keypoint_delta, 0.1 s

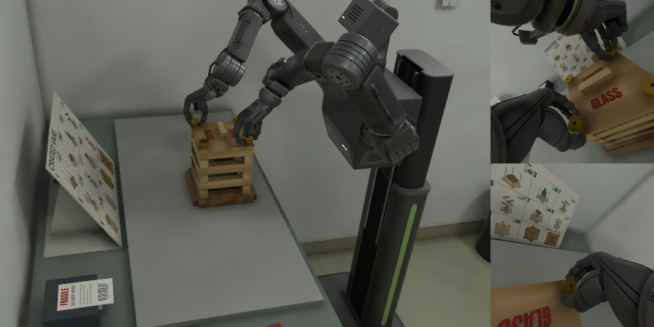R -104 733 1393, 1 100 0, -87 1 50, 20, tips 13 23 104, 20 55 105, 5 56 105, -8 35 48, -18 34 43. L 44 731 1305, 0 100 0, 87 -1 49, 33, tips 13 -17 104, 20 -62 106, 5 -62 105, -9 -34 55, -18 -33 50. Base. Camera 1788, 3 53 85, 100 -5 0

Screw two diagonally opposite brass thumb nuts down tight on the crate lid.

R500499500488501508513500494t501507499i499495499m500496499r500500499l500500500 L500500501504500502496500498t500500500i501500500m500500500r500500500l500500500 B500500500
